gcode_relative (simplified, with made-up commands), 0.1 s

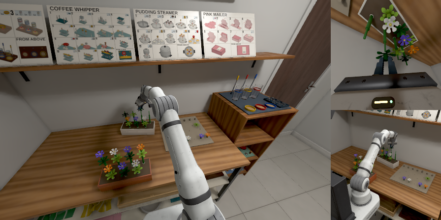R 837 174 246, 40 30 -87, -62 78 -2, 12. Base. Camera 10 131 765, 81 -18 -56, -21 -98 0

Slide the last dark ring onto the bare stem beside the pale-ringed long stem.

G91 G1 X0.1 Y0.0 Z-1.3 A0.0 B0.0 C0.2 S0.0
